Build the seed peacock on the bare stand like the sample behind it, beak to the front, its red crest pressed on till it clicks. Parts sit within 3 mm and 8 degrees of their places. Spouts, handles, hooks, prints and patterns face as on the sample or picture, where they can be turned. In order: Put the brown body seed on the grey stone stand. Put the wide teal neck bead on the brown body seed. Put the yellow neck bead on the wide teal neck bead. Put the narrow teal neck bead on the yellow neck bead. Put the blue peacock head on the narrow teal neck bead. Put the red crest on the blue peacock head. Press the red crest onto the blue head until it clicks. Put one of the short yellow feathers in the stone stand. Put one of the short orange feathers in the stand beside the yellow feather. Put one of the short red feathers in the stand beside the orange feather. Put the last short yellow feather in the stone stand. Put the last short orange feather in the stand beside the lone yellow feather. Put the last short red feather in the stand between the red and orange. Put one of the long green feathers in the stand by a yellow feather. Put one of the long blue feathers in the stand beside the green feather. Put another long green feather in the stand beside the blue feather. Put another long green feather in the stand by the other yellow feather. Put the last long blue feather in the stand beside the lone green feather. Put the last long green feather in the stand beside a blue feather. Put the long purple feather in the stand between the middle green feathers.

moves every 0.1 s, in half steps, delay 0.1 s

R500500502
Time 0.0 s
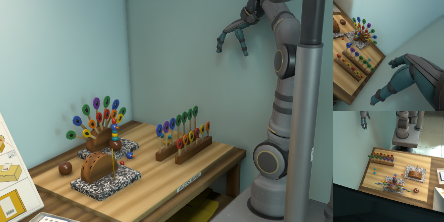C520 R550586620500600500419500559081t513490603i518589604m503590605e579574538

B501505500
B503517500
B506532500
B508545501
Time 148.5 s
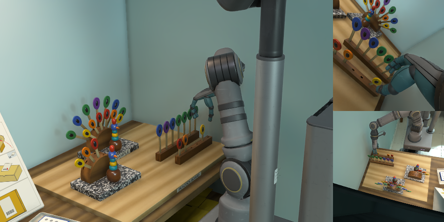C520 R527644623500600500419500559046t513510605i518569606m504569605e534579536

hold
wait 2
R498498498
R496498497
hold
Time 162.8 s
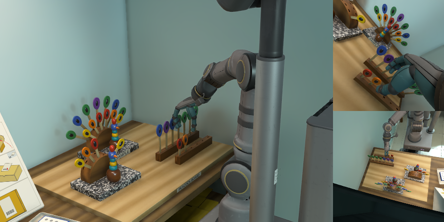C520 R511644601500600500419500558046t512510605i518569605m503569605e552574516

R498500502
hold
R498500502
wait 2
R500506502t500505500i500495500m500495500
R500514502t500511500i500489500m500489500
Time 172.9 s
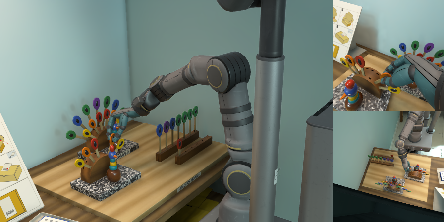C520 R455641576466585460420496560006t512530605i518549605m503548603e535576522

Rt500498500i500503500m500503500
Rt500491500i500507500m500508501
Rt500487499i500512500m500514501
Rt500483499i500517500m501516501
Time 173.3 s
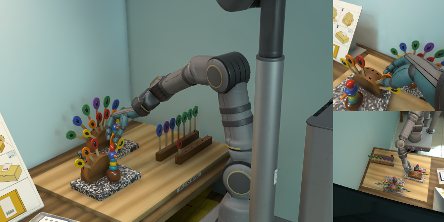C520 R454642576466585460420496560016t512526605i518554605m503554604e535576522

Rt500486499i500513500m501514501
Rm501507501
hold
hold
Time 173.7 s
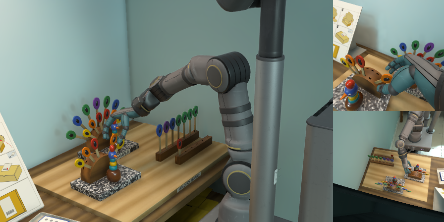C520 R454642576466585460420496560046t512511604i518568605m504569605e535576522

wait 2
R500498502
R502496502
hold
R501496504
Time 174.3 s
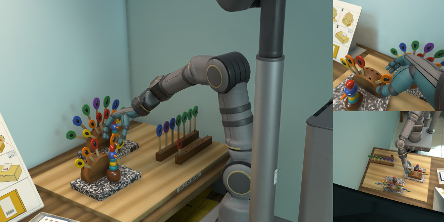C520 R455641576466585460420496560047t512510604i518569605m504569605e535576522

R501492504
R505486509
R510476512
R518468517
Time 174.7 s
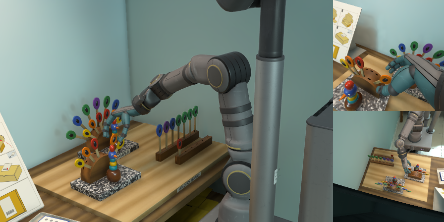C520 R455639577466585460420496560047t512510604i518569605m504569605e536575522

R527464522
R543464526504500499500
R565470528507500495500
R585478526509500491500
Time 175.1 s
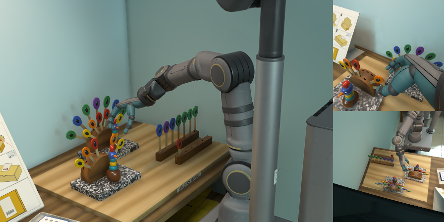C520 R461633581467586461420496560047t512510604i518569605m504569605e540575521

R602488523514500486500
R612496520516500484500
R616504519519498482500
R614516523517498482500
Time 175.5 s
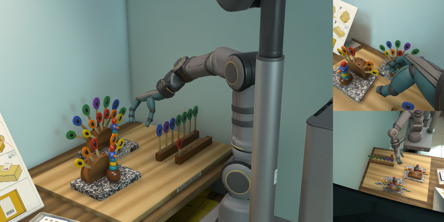C520 R484631585475592471420497559047t512510604i518569605m504569605e550574516

R605530527519498482500
R594540536517500482500
R575548539516500484500
R555548540514500486500
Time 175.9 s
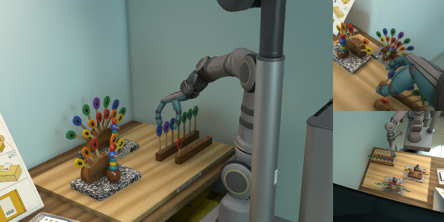C520 R502638591485597481419499559047t512510604i518569605m504569605e553574515

R534538533510498489500
R517526523507500493500
R506512513
hold
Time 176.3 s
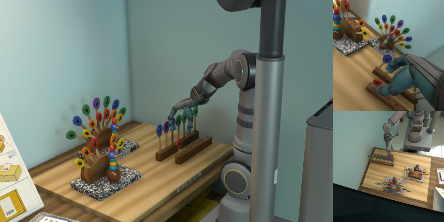C520 R507644596490598486419500559047t512510604i518569605m504569605e550574517

R500500502500500500500
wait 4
R496500499
hold
hold
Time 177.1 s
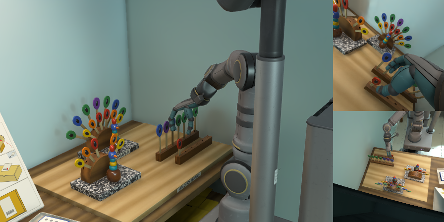C520 R507644596490598486419500559047t512510604i518569605m504569605e550574517

hold
R500506502t501503500i500498500m500498500
R500514502t501509500i500493500m500492500
R498526500t500513500i500488500m500488500
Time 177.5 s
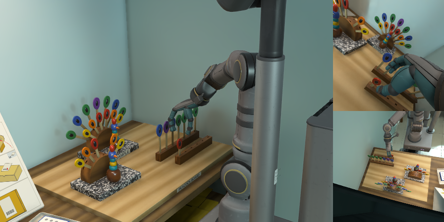C520 R507646596490598486419500559038t513514604i518565605m504565606e550574517

R496536497t500506500i500493500m500494500
R497542495t500504499m500499499
R497542495t500499500i500498500m500498500
R497532495t500502500i500496500m500495500
